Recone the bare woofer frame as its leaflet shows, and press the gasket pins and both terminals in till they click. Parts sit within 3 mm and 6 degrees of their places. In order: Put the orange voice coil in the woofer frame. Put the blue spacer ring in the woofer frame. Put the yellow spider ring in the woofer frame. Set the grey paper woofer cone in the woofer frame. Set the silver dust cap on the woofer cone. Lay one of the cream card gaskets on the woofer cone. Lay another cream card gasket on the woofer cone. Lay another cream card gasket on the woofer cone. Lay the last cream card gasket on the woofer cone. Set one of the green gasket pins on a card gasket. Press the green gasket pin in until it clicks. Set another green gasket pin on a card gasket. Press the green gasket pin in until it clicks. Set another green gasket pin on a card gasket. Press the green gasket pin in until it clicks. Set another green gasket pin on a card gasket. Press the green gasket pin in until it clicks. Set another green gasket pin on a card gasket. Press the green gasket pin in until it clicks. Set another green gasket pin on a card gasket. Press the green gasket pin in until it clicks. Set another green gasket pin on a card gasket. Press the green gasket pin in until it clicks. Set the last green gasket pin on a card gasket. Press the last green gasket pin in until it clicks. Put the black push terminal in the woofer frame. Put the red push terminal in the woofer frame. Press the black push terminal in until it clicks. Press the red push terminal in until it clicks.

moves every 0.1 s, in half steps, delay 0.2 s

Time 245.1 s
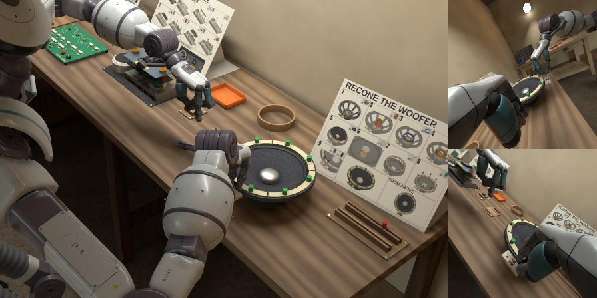C537 R515759552503600506551493586002t521548653i533568654m509571655e472736420 L490752623521594472423533555000t529446600i526441653m508445593e365699715

R498510500
R498512502
R500512500
R500512500
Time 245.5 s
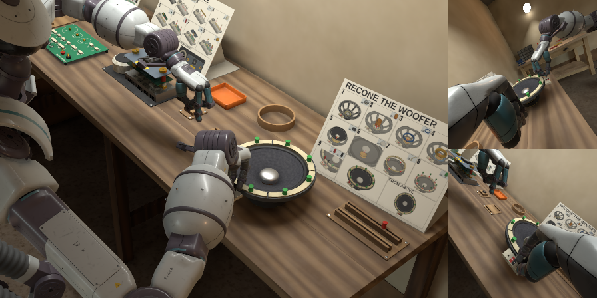C537 R515762552504600504551495586002t521548653i533568654m509571655e472736420 L490752623521594472423533555000t529446600i526441653m508445593e365699715

R500510500
hold
hold
hold
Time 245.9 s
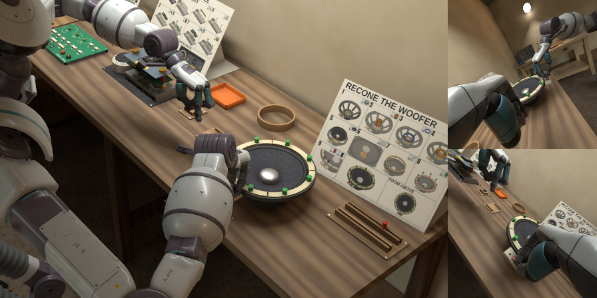C537 R515764552504600504551495586002t521548653i533568654m509571655e472736420 L490752623521594472423533555000t529446600i526441653m508445593e365699715

Rt499503499i500499500m500497499
Rt500501500i500499500m500499500
Rt500499500i500501500m500501500
hold
Rt500499500i500502500m500501500
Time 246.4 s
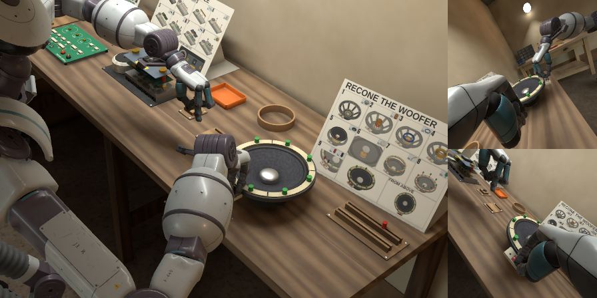C537 R515764552504600504551495586002t521547653i534568654m509571655e472736420 L490752623521594472423533554000t529446600i526441653m508445593e365699715

Rt500499500m500502500
Rt500496500i500504500m500505500
Rt500492500i500509500m500509500
Rt500492500i500510500m500509499
